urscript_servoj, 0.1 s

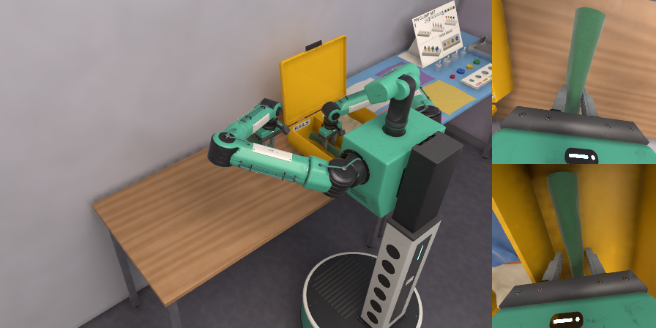R joints 75 44 -94 115 72 -86 73, 493 -187 35, 0 -8 -100, 0 100 -8, 47. L joints 111 46 -110 118 100 -79 68, 503 195 208, 0 -1 -100, 1 100 -1, 26. Torso joints 626. Base. Camera -668 1202 1519, 59 -45 -67, -61 -79 -1
servoj([1.3011, 0.7656, -1.6395, 2.0066, 1.2525, -1.5024, 1.2757]) # right
rq_move(147) # right
servoj([1.9370, 0.8084, -1.9209, 2.0604, 1.7509, -1.3776, 1.1841]) # left
rq_move(195) # left
set_torso([0.626])
set_base([0.000, 0.000, 0.0000])

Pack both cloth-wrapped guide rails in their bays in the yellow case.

servoj([1.3169, 0.7734, -1.6229, 2.0189, 1.2782, -1.5174, 1.2727]) # right
servoj([1.9373, 0.8007, -1.9172, 2.0630, 1.7519, -1.3774, 1.1952]) # left
rq_move(217) # left
